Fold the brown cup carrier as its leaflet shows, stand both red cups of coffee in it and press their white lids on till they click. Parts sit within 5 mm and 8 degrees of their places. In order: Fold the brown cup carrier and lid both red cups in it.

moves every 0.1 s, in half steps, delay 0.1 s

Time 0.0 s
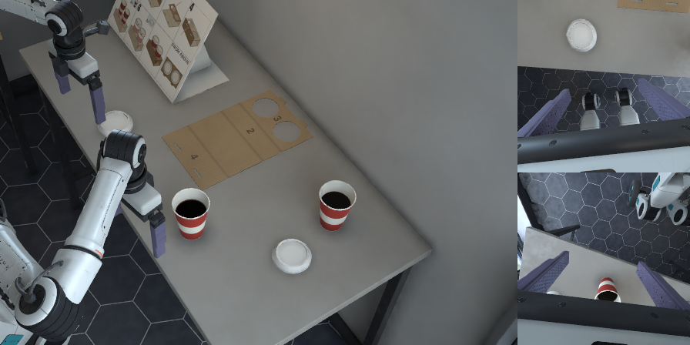C552 R452804444500600500428500569128e430753374 L408810539500600500572500431128e340750571

hold
B503500496
B509500487
B518500474
R502502499 B528499461
L504502499 B536498450
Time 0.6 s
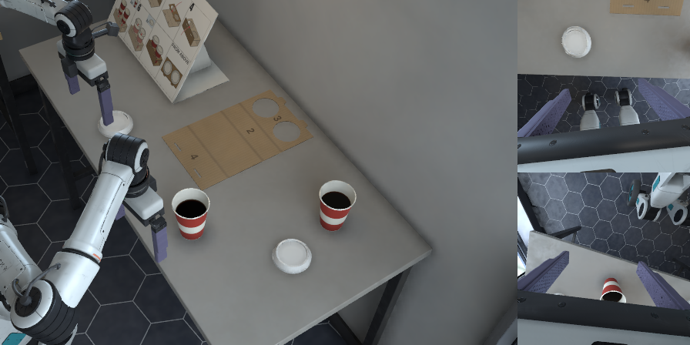C552 R455803440500600500433500574128e428754372 L418810538500600500567500426128e353750574

B542498440
B547497433
R499500498 B551497428
B552496425
B552496424
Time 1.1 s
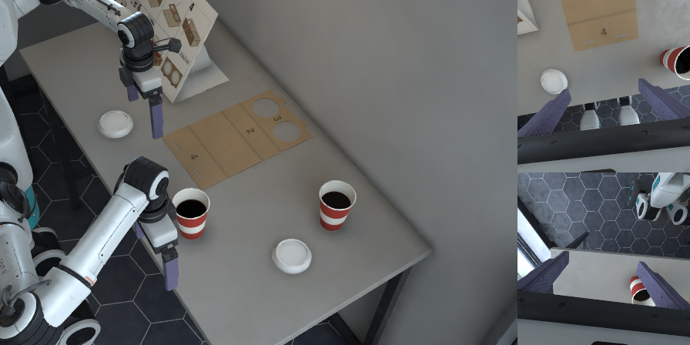C552 R466804425500600500454500589128e422754366 L455810529500600500546500411128e401750580

B551496426
B549497431
B544498438
B537498446
B530498456
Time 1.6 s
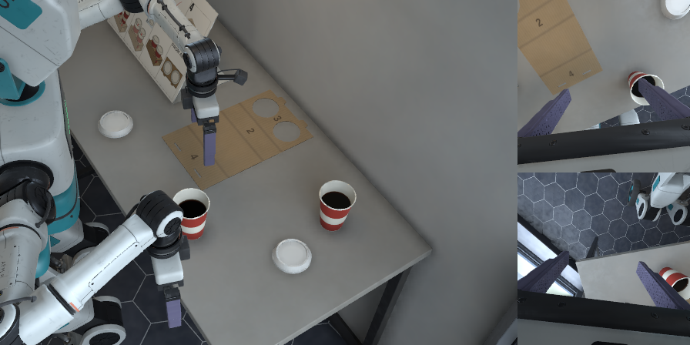C552 R472804407500600500477500597128e414754362 L487810511500600500523500403128e447750574

B522499468
R501500502 B513500481
L499498502
L497498503
hold
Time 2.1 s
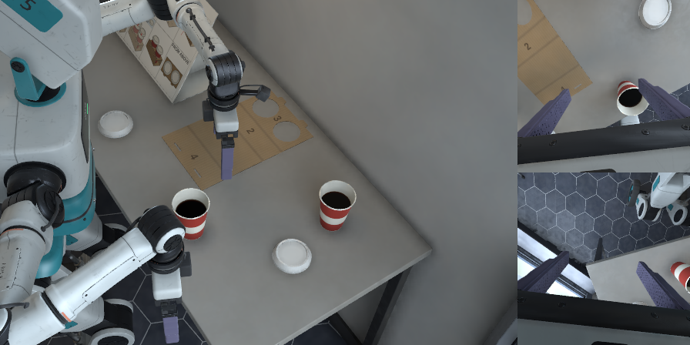C552 R472804403500600500484500599128e412754361 L494810505500600500516500401128e459750571

hold
hold
R502520506501502502460 L508504512501498498488
R505544511501504502460 L516510526501496496500
R509572516501506504460 L525518542503492495500
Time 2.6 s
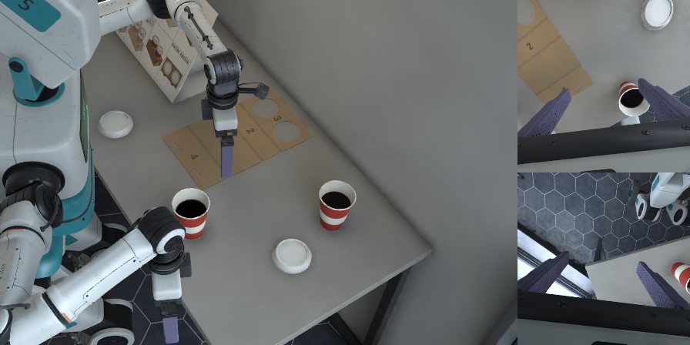C552 R473808404499600500485500599128e414755360 L495811508502600501518500402128e458751573

R511588522502508506500 L533522555504490493500
R513592528504508505500 L540522561503490491500
R516588533503508503500 L540522561503490491500
R519570534503508503500e561648509 L533520555504490493500
R521550535504510505500e561650521 L528518544504492493500
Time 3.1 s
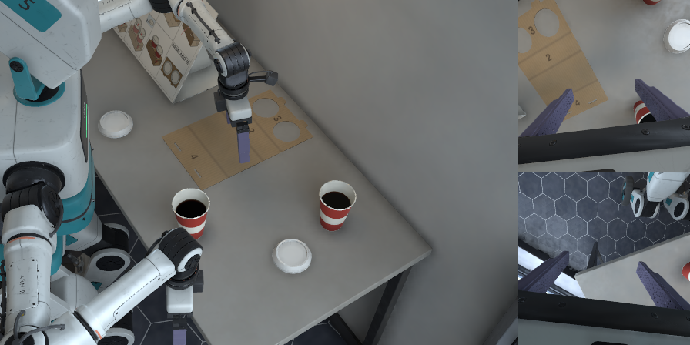C552 R476831412494600503493496600113e425777360 L505817523509600504527502404116e456754582

R524538537502510506461e557600531 L525514540502494493500
R524536543500508506500e553560530 L523514541502494493500
R535532560502512508500e567550540 L533518553504490493500
R547524580505516509500e583542554 L540524563503488491500
R555512590505516509500e590526562 L544526570503488489500
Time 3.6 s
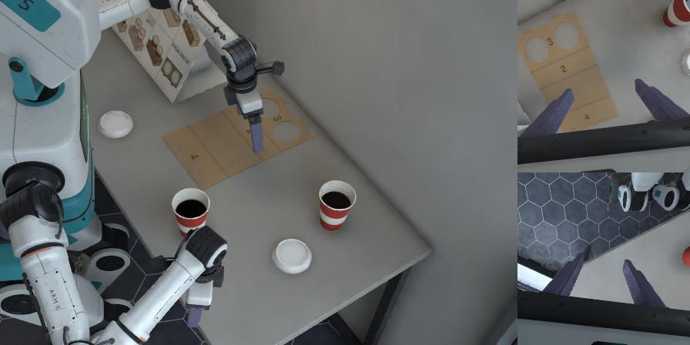C552 R485840426487599507505493600074e444797371 L513822537515599508535502406116e454756589

R556500594505516509500e588502563 L543528573505488488500
R555496592505516511500e581484561 L542526571505488490500
R555496592505516511500e573474559 L544524570505488490500
R552496595507518508500e567470563 L545526572505488488500
R549498598507520510500e559466563 L542526571505488488500
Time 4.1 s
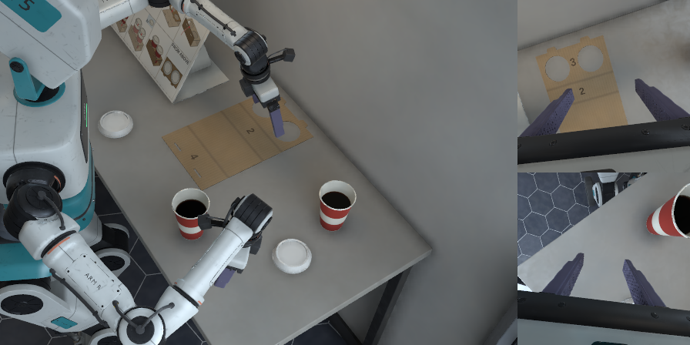C552 R500840452478597513521491597074e466793389 L525829556524596514546502411116e451760595

R542500602508522512500e552474568 L541528567503488491500
R534502605508524512500 L542532562503488491500
R523508608508524514500 L542538556503492491500
R513510611511526515500 L542540550504494493500
R500514611511528515500 L541544544503494495500e509524489
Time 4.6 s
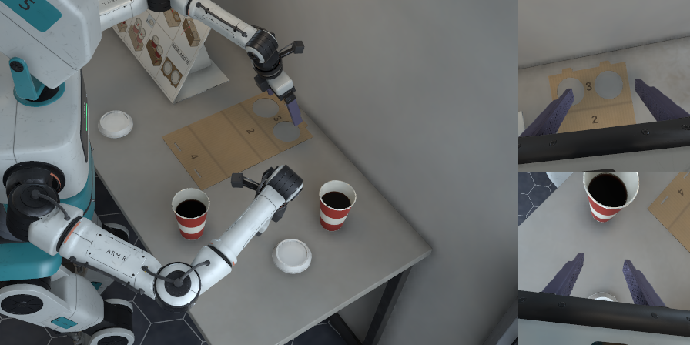C552 R508840477470593523540491591074e476790406 L535837571529594519553501415116e451765597

R492516609510530518500 L540548536501496496500e512522484
R483518610510532518500 L538548530501498496500e513526481
R477518609512532517500 L533546526
R473520609512532519500 L524536518
R472518607510530520500 L517524507
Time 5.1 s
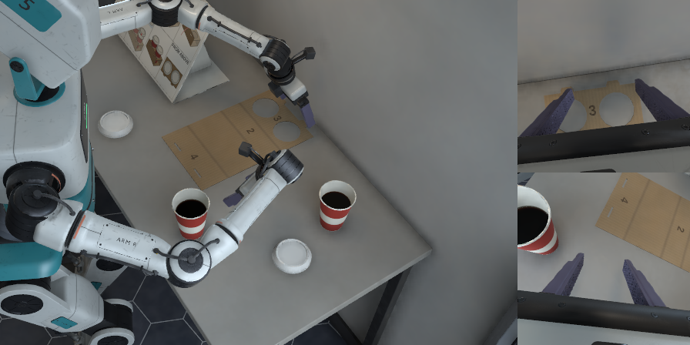C552 R503846510463583542568493573074e480798425 L546851581531593520556500417116e455774591

R473518604510530518500 L509512503
R475518597509528516500
R482514572508522512500
R489508547505514509500
R497502524503508503500
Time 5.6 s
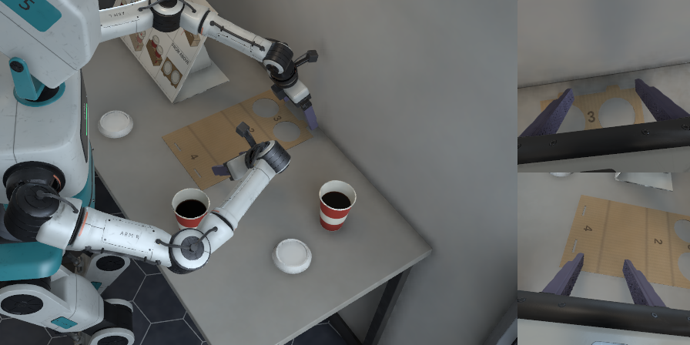C552 R497850532462575555582500557074e478804435 L547852581531593521555500417116e456775590

hold
hold
hold
L505508503
L511518507
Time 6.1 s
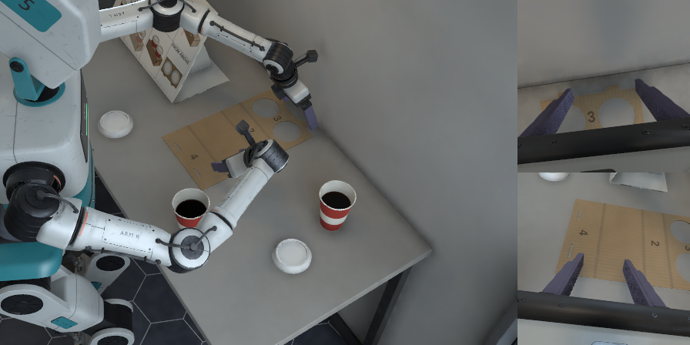C552 R497850533463574556583500555074e478805435 L547853581531593521556500417116e456775589

L511522507
L508522506
R498500501 L504520501
L500516500
L495508497501500502500
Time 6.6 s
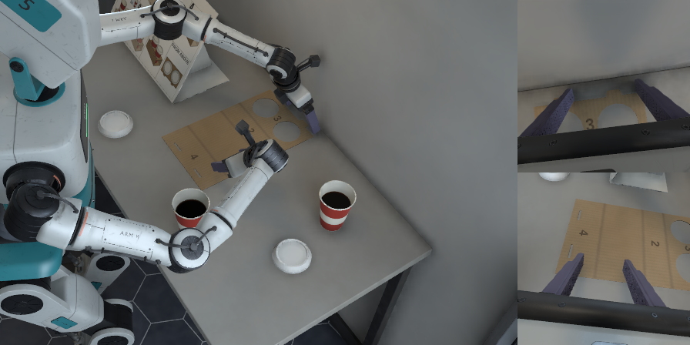C552 R497850533463574556583500556074e478805435 L549858582531593520555500417116e457779587

L488504495499500504500
L480502489496500507500
L472504490493500511500
L469504488491500513500
L469504488490500514500
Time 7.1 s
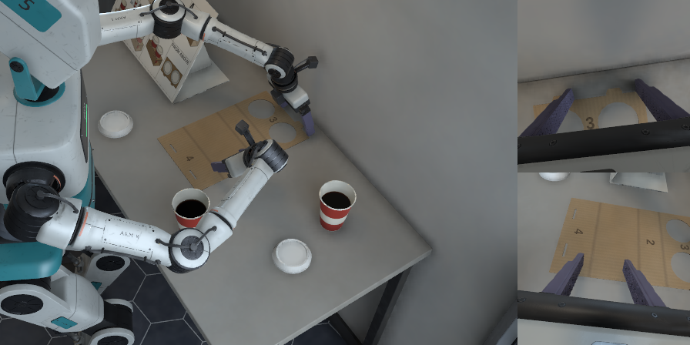C552 R497850533463574556583500556074e478805435 L544859580524596517556500417116e456779588

L471504488491500513500
L476504491493500511500
L486502494496500507500
L489502497497500505500
hold
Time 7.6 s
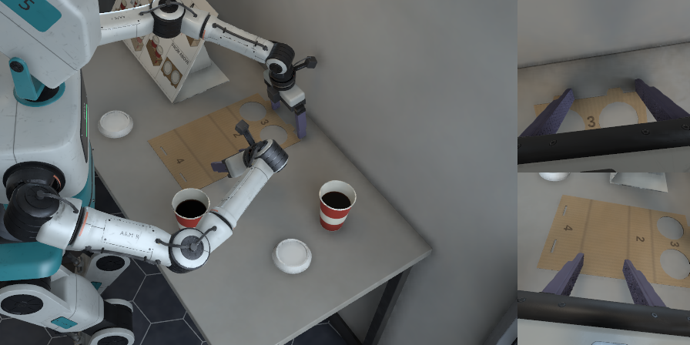C552 R497850533463574556583500556074e478805435 L539859578516598511556500417116e456779589

hold
L500502500
hold
R500502500
R499514502 L502502499499498502500
R497528503
R497532505501500502500 L504502501498496501500
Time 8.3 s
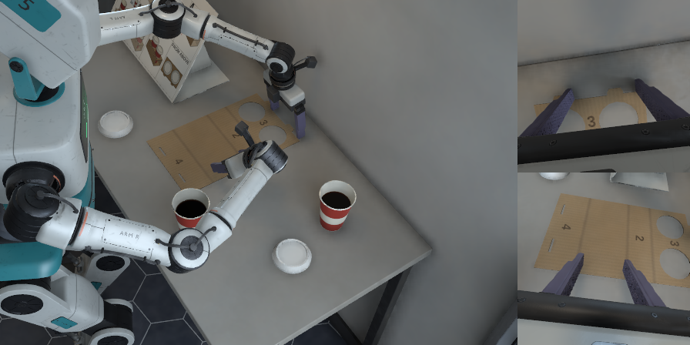C552 R497853534463574556583500556074e477806436 L538859578515598510556500417116e456779588

R499528504 L504504501
R499526502 L504504501500496500500
R500524500 L504504501500496500500
L504504499498494499500
L499502498498492501500
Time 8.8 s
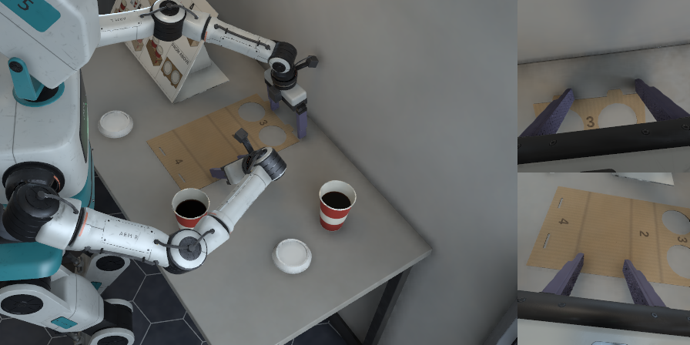C552 R496857534462573556583500556074e476808437 L539859578514598510559500420116e457780587

L499500496502492501500
R502514499498500499500 L499496496506494505500
L498492494509496508500
L498488492512500511500
L497488490509506508500
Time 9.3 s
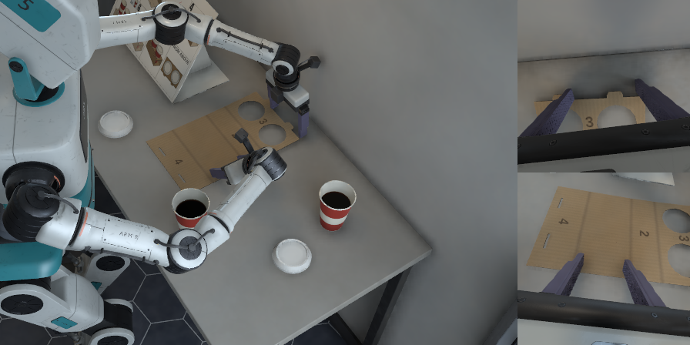C552 R496857534462574556583500556074e476808437 L539857579509598518561509421116e460779580

L495488489501512504500
L498482492498516501500
Re498502499 L501472496496520499500e494476521
L497458490490522503500
L490444486487520506500
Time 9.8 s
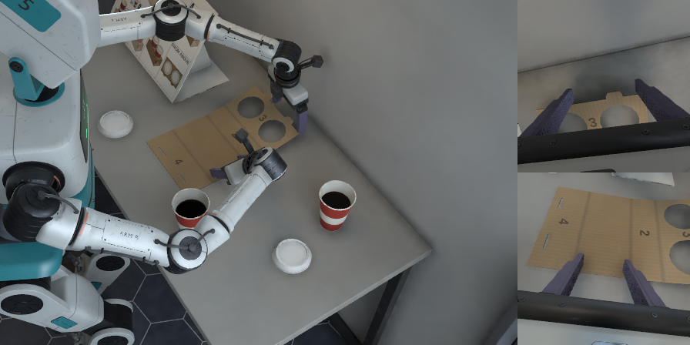C552 R496857534462573556583500556074e476808437 L539850578511598515549508413116e458775584

L477432478487516506500
L464424471487514506500
L452426465487510506500
L442430461490504507500e476458537
L435438459494502508500
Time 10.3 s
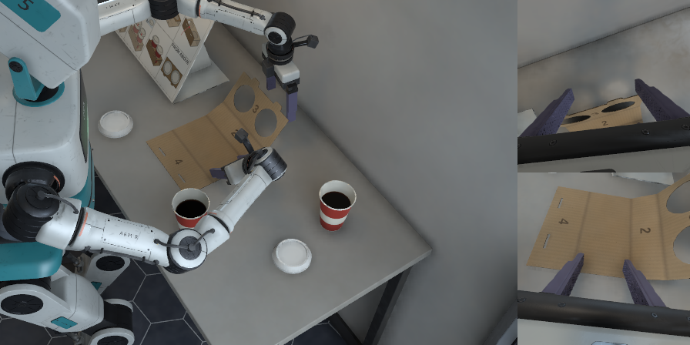C552 R496857534462574556583500556074e476808437 L528831570508600503541500409116e453765594

L430448456497500509500
L425458454495500512500
L422468451495500510500
L420482451e478486525
L421494453e478484523
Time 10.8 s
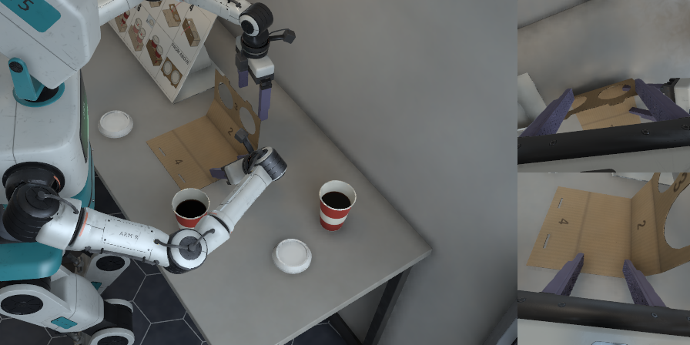C552 R496857534462573556583500556074e476808437 L507821557502600501541500409116e447759601

L429510459497502503500
L439522464494502502500
L448536468489500499500
L455546470484500496500
L463556474477502492500
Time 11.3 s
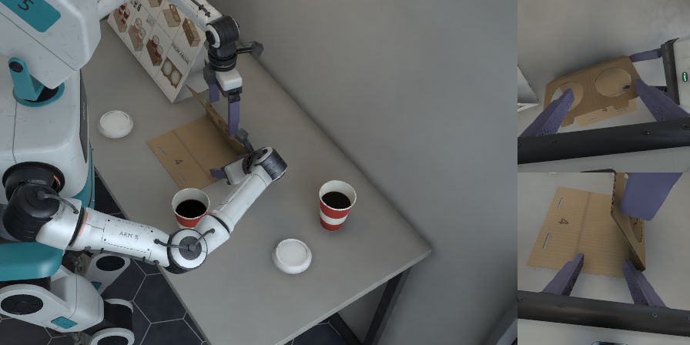C552 R496857534462573556583500556074e476808437 L492826548503600495541495409116e442760607

L470562478472502490500
L478564482469500488500
L485564484469500487500
L492560488469500487500
L495554491471500488500e450536528
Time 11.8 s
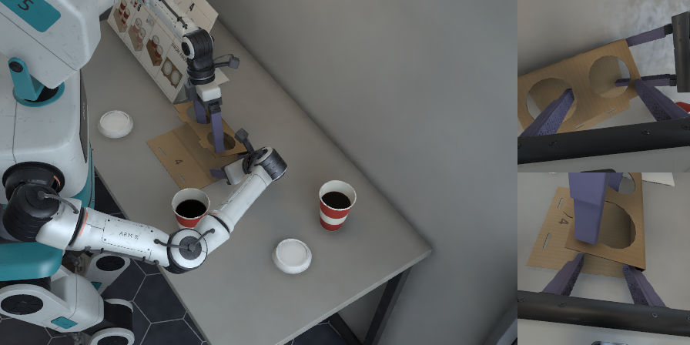C552 R496857534462574556583500556074e476808437 L485844542516593466538463415116e426776621

L498544494476500491500
L501532498483502493500
L502526499
L502520499498500501500
L502518499
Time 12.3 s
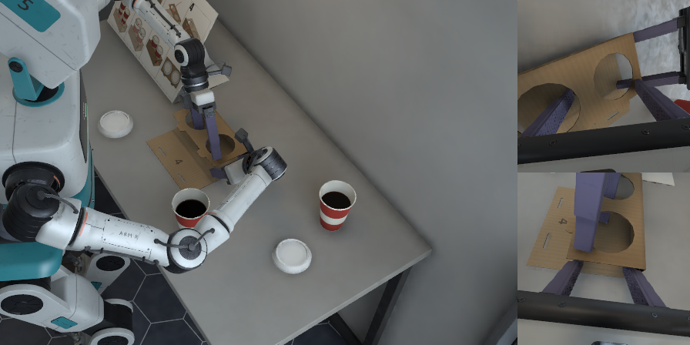C552 R496857534462574556583500556074e476808437 L485851541521587454535450421115e419780624

hold
hold
R503500491498500499460
R508486479498500499460
R516464462494500495460
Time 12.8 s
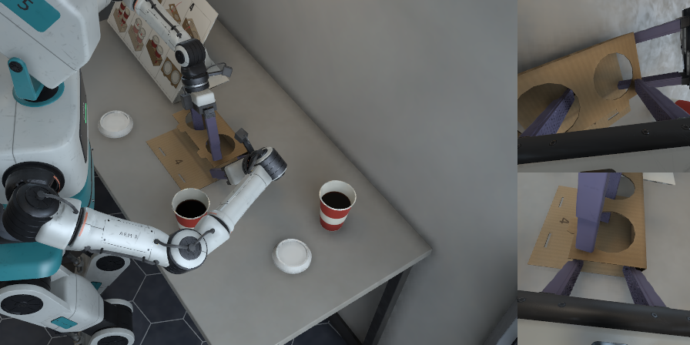C552 R497856532462574555583500556066e477807435 L485851541520587455535451420115e420780624

R520448450489500493460
R506450444484500490460
R483462445479500487466
R455476449474500485500
R433488451472500483500
